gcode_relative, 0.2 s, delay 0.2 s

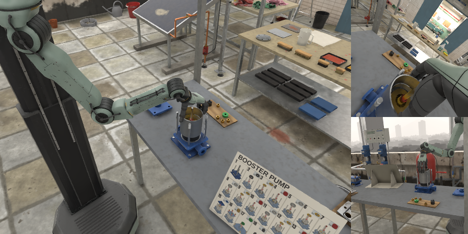R 383 530 217, -4 2 -100, 2 100 2, 110, tips 19 -11 148, 27 117 150, 6 118 150, -16 112 146. Base. Camera 1076 -192 1049, -57 50 -65, 66 75 0

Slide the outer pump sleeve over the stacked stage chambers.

G91 G1 X0.1 Y-0.3 Z-12.5 A0.0 B0.0 C0.0 S94.9
M100 (thumb) -0.5 -6.3 0.4
M100 (index) 0.5 3.5 -0.2
M100 (middle) -0.2 3.1 0.4
